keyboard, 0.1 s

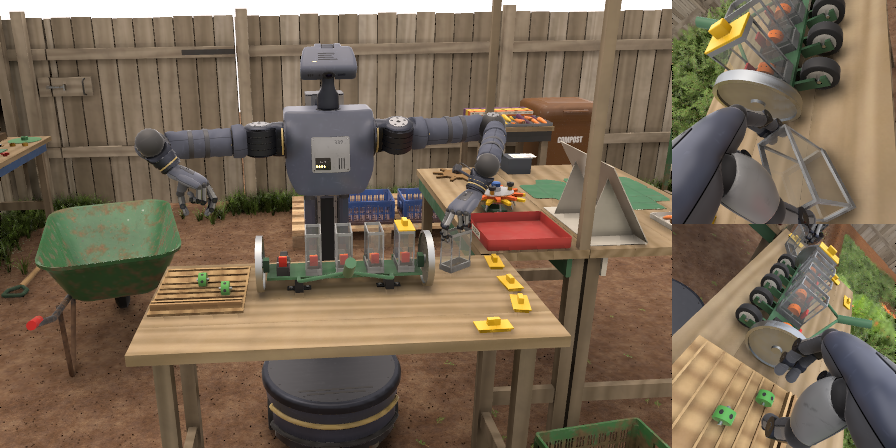R -388 525 1639, 0 100 0, 100 0 7, 42, tips 15 18 124, 24 75 125, 6 75 125, -10 40 66, -21 39 60. L 354 648 1766, 1 100 0, 79 0 62, 82, tips 15 1 125, 24 -96 125, 6 -96 125, -10 -40 60, -21 -40 55. Base. Camera 750, 0 33 94, 100 1 0

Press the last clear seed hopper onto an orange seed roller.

R> x1 L> r4 x15
